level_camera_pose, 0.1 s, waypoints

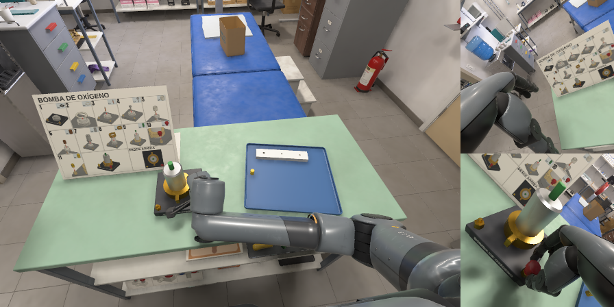R -98 615 330, 0 100 1, -33 -1 95, 11, tips 17 26 124, 25 65 126, 6 44 75, -13 40 67. L -460 223 171, 0 100 -1, 43 -1 -90, 96, tips 17 13 122, 29 -106 123, 6 -107 125, -18 -107 121. Base. Head -8 50. Camera 679, 0 77 64, 100 0 0
R475654332500600501467499595011t500500500i500500500m500500500r500500500 L385556293500600499543499410096t500500500i500500500m500500500r500500500 B500500500 E500500

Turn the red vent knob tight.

R475654332500600501469499595000t501512496i499487495m500500497r500500497 E505498
